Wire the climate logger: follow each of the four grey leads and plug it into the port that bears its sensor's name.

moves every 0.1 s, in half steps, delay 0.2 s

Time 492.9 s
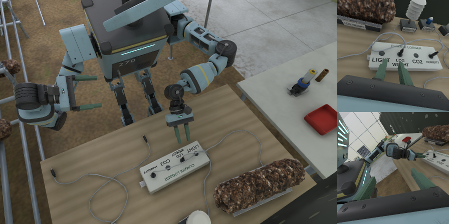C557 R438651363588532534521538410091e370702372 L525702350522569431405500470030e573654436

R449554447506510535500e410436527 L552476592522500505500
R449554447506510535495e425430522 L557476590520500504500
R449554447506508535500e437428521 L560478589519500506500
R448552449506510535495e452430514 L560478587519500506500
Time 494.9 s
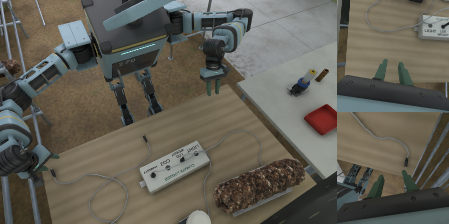C557 R389704317501594534435526429045e356663367 L558690400512591460405500470030e596647485

R479534489506510535500e536492478
R482536492506510535500e537494479
R487530494504508530500e535494480
R493524497504506526500e530500487
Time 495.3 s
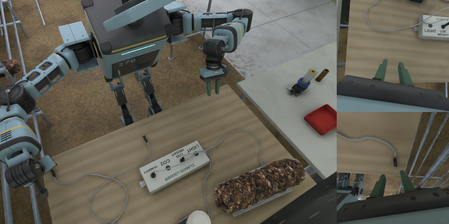C557 R384712315478589540425511435040e364660363 L558689400512591460405500470030e596647485

R494518498503504519500e525500487
R496512500502502512500
hold
hold
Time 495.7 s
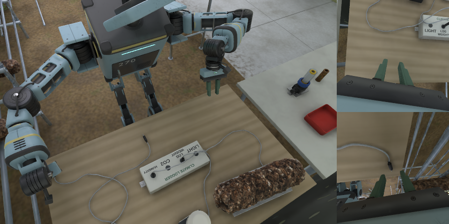C557 R383716314467584543422501438040e369660360 L558690400512591460405500470030e596647485

R500500500500500500500
hold
R502502501
R503508503
R504518506500502500500e501500498
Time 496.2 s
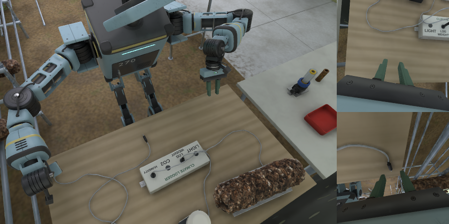C557 R383716314466584543422500438040e369660360 L558689400512591460405500470030e596647485

R503530508e501500498
R502536505e503502497
R501528503e503506497
R502518501e503508497
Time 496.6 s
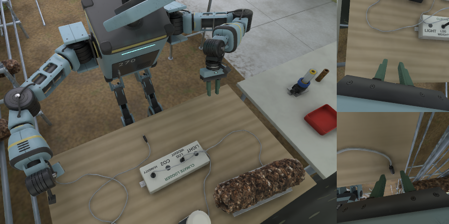C557 R384722316466584543421500439040e369660360 L558689400512591460405500470030e596647485

R500510500
hold
hold
R500500500500500500460
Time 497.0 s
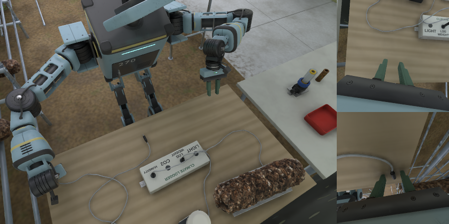C557 R384724316467584543421500439040e369661360 L558689400512591460405500470030e596647485

hold
hold
hold
hold
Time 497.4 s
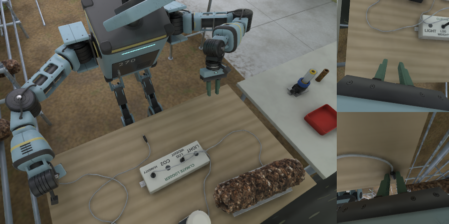C557 R384724316467584543421500439010e369661360 L558689400512591460405500470030e596647485

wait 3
R503488499498500499500
R509476500495500496500
R521470502486500487500
R535466504477500482500
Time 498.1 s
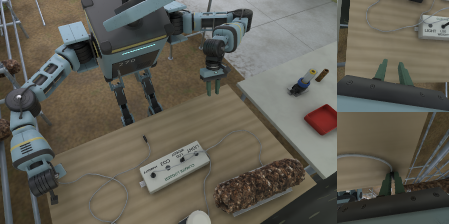C557 R384723316467584543421500439010e369661360 L558690400512591460405500470030e596647485

R553460508474500480500
R570462510473502477500
R584466512473502477500
R594468514473500477500
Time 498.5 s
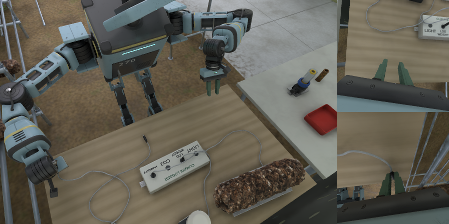C557 R394715317479594526421500439010e359657365 L558689400512591460405500470030e596647485

R599472517472500479500
R602474516474500480500
R604478517476500479500e515488491
R607480516476500479500e517488490
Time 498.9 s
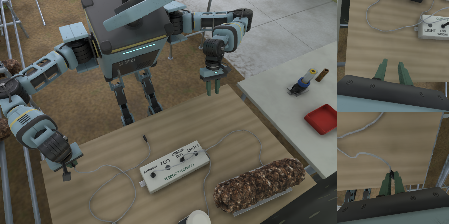C557 R415708320495600505421499439010e358655366 L558689400512591460405500470030e596647485

R607482516476500481500e526494485
R605484515477500482500e531492483
R606488513477498482500
R606488513476498481500
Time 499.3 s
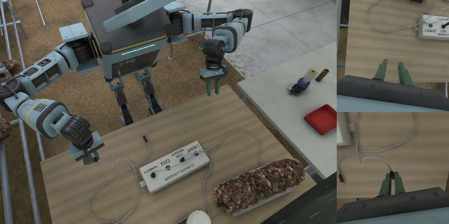C557 R435704324508599489421500439010e362654364 L558690400512591460405500470030e596647485

R607492514476500481500
R607492509476500481500
R608494507476500481500
R607494505474500480500e565502480
